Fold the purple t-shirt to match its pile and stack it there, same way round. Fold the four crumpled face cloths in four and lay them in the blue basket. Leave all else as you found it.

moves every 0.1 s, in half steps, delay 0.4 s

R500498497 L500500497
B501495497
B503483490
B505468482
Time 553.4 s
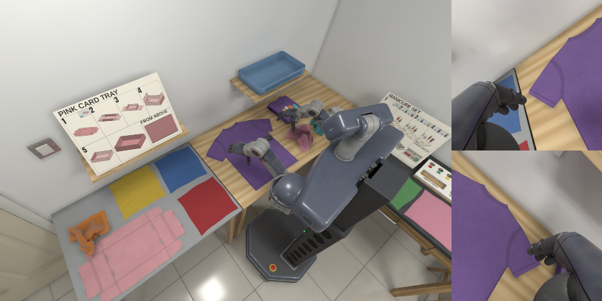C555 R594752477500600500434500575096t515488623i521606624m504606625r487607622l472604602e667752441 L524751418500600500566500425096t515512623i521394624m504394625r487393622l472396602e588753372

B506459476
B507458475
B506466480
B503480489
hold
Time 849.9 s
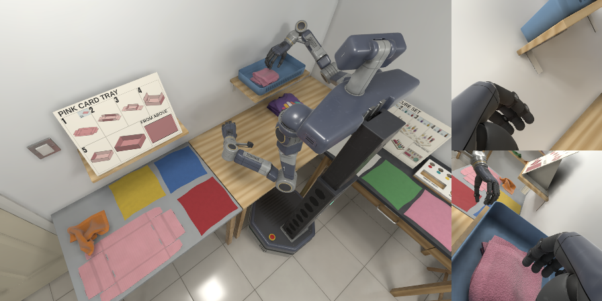C555 R574702546482598488419478446068t514506624i521588625m504588625r487589622l472591609e649691519 L514744456511581558509557419034t515478624i521428625m504429625r487428621l472426609e576738376

R503528497
R500526497t501502500i500499500r500497500l499498500
R497518497499500501500t501507500i500497500m500499500r500494500l499495500
R496506496499500504500t500505500i500496500m500497500r500497500l499499500
R497506494499500504500t500506500i500497500m500499500r500496500l500498499
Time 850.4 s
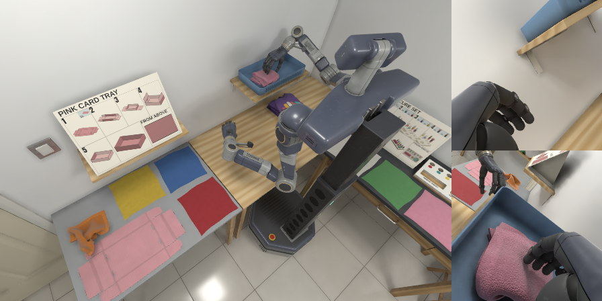C555 R574710546482598488419478446069t515505624i521589625m504589625r487589622l473590609e650694518 L514744456511581558509557419034t515478624i521428625m504429625r487428621l472426609e576738376

R496506496496500504500t500510500i500494500m500497500r500496500l500498499
R494506494496500504500t501516499i500491500m500496500
R494506494496500504500m500495500r500497500l500498500
R496504493497500506500t501514499i500490500m500494500r500496500l500496500
R497500494497500506500t500507500i500492500m500494500r500494500l500494500
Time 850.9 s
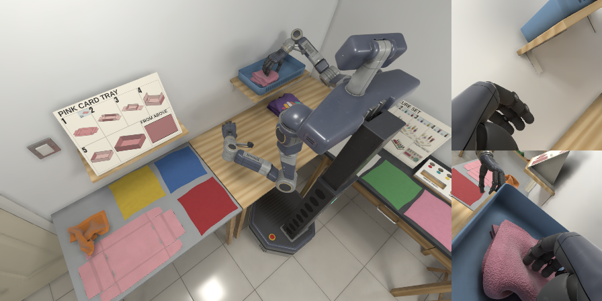C555 R573711545479597486419475446059t515512624i521585625m504586625r488582622l473584609e650695517 L515744456511581558509557419034t515478624i521428625m504429625r487428621l472426609e576738376

R499500496497500506500t500509498i499490499m500493499r500494500l500494500
R499502496496500504500t500509498i499490499m500493499r500494500l500494500
R497502494494500506500i500491499m500494500r500494500l500495500
R497502494496500507500t500505499i500492499m500495500r500495500l500495500
R499502496496500507500t500505499i500492499m500496500r500495500l500496500
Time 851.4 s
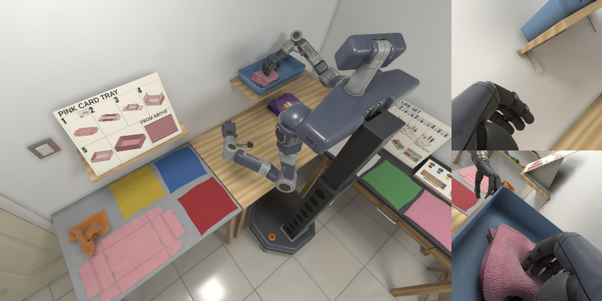C555 R571711544474595483421469447031t516530622i521575625m504577624r488575622l472577609e650697516 L514744456511581558509557419034t515478624i521428625m504429625r487428621l472426609e576738376

R499502496496500507500m500496499l500496500
R499502496496500507500t500506499i500492499m500496500r500497500l500497500
R499500496494500508500t500506499i500492499m500496500r500497500l500497500
R496500496494500508500t500507499
R497502494497500506500t500507498i500492498m500496499r500497500l500497500
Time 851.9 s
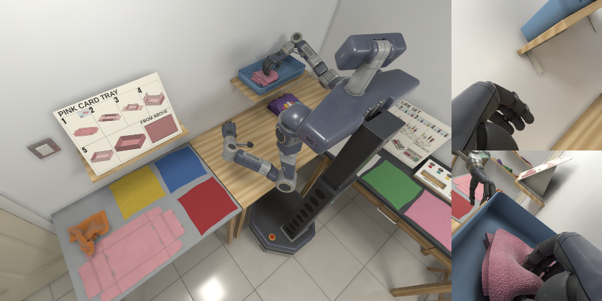C555 R570712543468592479423462449020t516535621i521569625m504570624r488568622l472570609e649699515 L514744456511581558509557419034t515478624i521428625m504429625r487428621l472426609e576738376

R499500496497500503500r500497500l500497500
Rt500504499i500494499
Rt500502500i500495499m500498500
Rt499501500i500496499r500499500
Rr500499500l500499500
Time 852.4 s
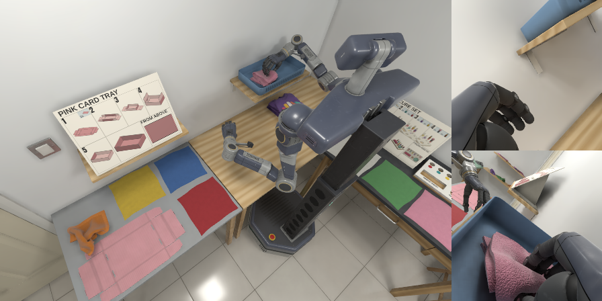C555 R569711543463590475425455450015t516537622i521566625m504567624r488564622l472566609e649701514 L514744456511581558509557419034t515478624i521428625m504429625r487428621l472426609e576738376

Rt500508497i500492498m500496499r500498500
R500498497t500509497l500499500
R503486497499500504500t500509497
R506470500494502508500
R507462501492502511500l500499500
R507460501493502513500t500509497i499493498
R506460500494500511500m500497499
R506462500493500510500r500499500
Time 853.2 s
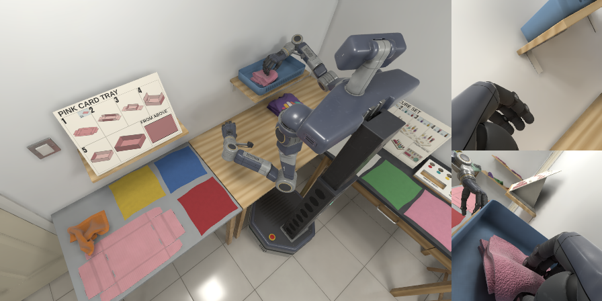C555 R570707543459587473427451452012t517537622i521564625m504566625r488562622l472564609e649701514 L514744456511581558509557419034t515478624i521428625m504429625r487428621l472426609e576738376

R507462501492502511500t500508498
R508464503493502513500e507492504
R510462504493502513500
R511464506493502513500i500492498m501496499l500499500
R513464504493502513500t500508497
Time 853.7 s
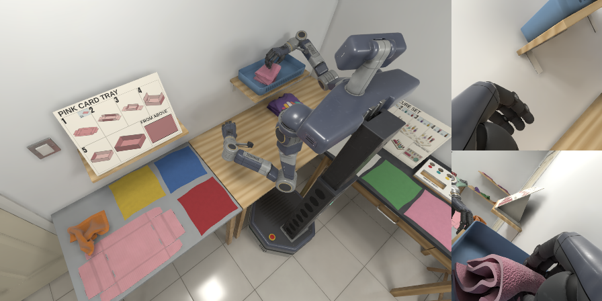C555 R571697544450580468432440457012t516538622i521564625m504566625r488561622l472563609e649700515 L514744456511581558509557419034t515478624i521428625m504429625r487428621l472426609e576738376

R508466503493502510500r500499500
R506478500496500507500t501509497i500492498
hold
hold
Rt500509497m500495499l500499500
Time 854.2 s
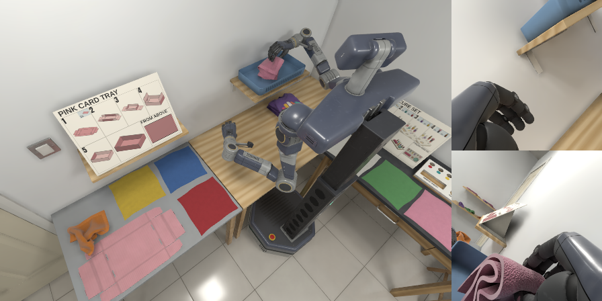C555 R573688546441573464438431462011t516538622i521564625m504565625r488561622l472562609e650698516 L514744456511581558509557419034t515478624i521428625m504429625r487428621l472426609e576738375

hold
Ri499491498r500499500
hold
Rt500510497
Ri500491497m500495498r500498500l501499500
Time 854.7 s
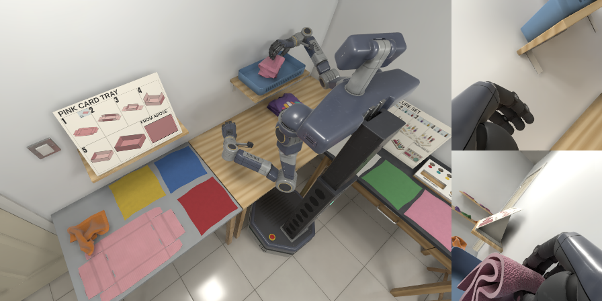C555 R573687546441572464439430462011t516538622i521564625m504565625r488560622l472562609e650698516 L514744456511581558509557419034t515478624i521428625m504429625r487428621l472426609e576738376

hold
Rt501511496
hold
hold
hold
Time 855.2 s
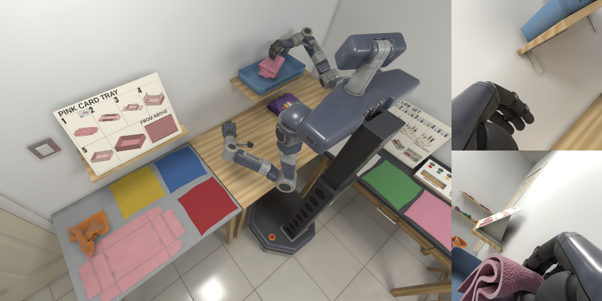C555 R573687546441572464439430462011t516538623i521563625m504564625r488559622l473561609e650698516 L514744456511581558509557419034t515478624i521428625m504429625r487428621l472426609e576738376

hold
hold
hold
hold
hold
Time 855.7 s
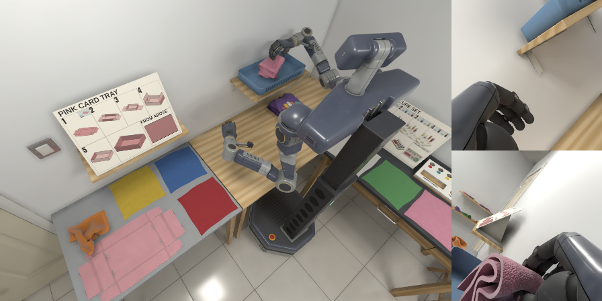C555 R573687546441572464439430462010t516538622i521563625m504564625r488559622l473560609e650698516 L514744456511581558509557419034t515478624i521428625m504429625r487428621l472426609e576738376

R511508508504502493500
R524518518507504487500
R530520524510506484500
R528522523510504484500
R531524523510504482500
R534526523511504480500t500511496
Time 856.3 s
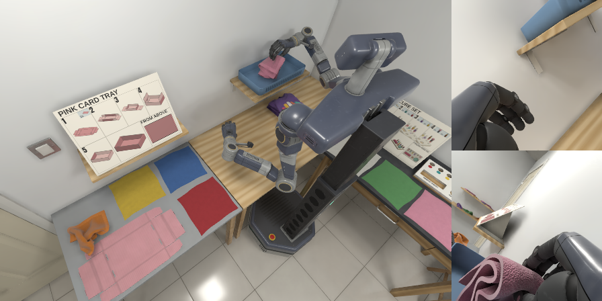C555 R576689548444576466435435461010t516538622i521563625m504564625r488559622l473560609e651697516 L514744456511581558509557419034t515478624i521428625m504429625r487428621l472426609e576738376

R534528523511502480500
R534528523511502480500
R534524523513502479500
R534520523513502479500
R534520523511502480500
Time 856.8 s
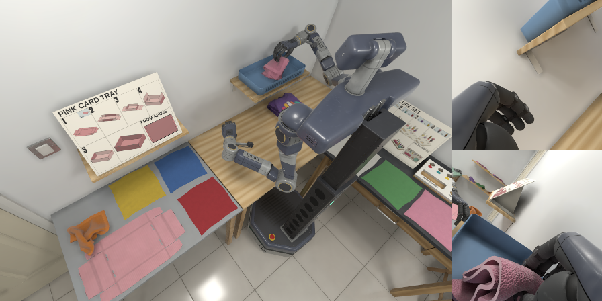C555 R585697555457587476424450458010t516537623i521562625m504564625r488558622l473560609e655693518 L514744456511581558509557419034t515478624i521428625m504429625r487428621l472426609e576738376

R533518521510502482500m500496499
R525514517507502484500e508478506
R517510511506500489500t500512496
R514510508506500492500
R511508506506500492500l500499500
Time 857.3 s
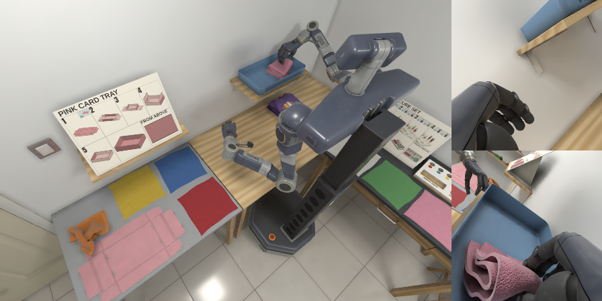C555 R595704563475596487415472455010t517537623i521562625m504563625r488558622l473560609e658688520 L514744456511581558509557419034t515478624i521428625m504429625r487428621l472426609e576738376

R508504503i499492498m500496499
Rt500513495
hold
Ri500492498r500499499
hold
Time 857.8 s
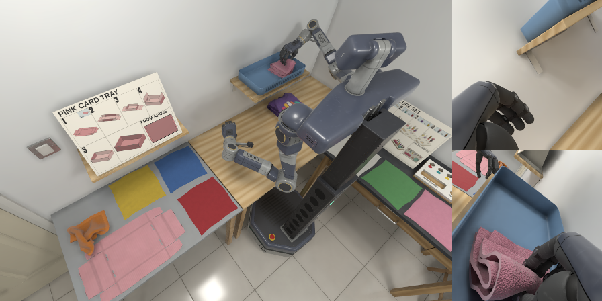C555 R599707566481598490413479455010t517537623i521561625m504562625r488558622l473560609e659685521 L514744456511581558509557419034t515478624i521428625m504429625r487428621l472426609e576738376

R496504493501500499500
R493508490503500497500t500514495r500499500l500499500
R492508492503500494500
R492506492
R489506489501500499500m500496499
R487506487
R486504486i500492498
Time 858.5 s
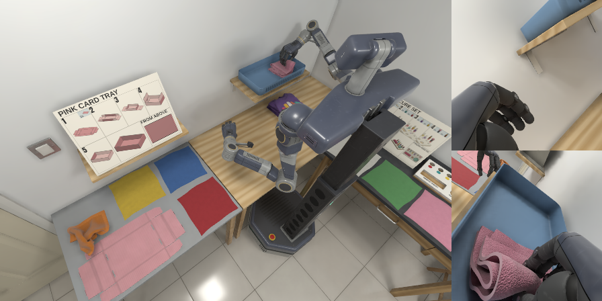C555 R598709565484598491413482454010t516537623i521561625m504562625r488557621l473559609e659686520 L514744456511581558509557419034t515478624i521428625m504429625r487428621l472426609e576738376

R486502486
hold
R497500494t500515495
Rm501496499
Rr500499500
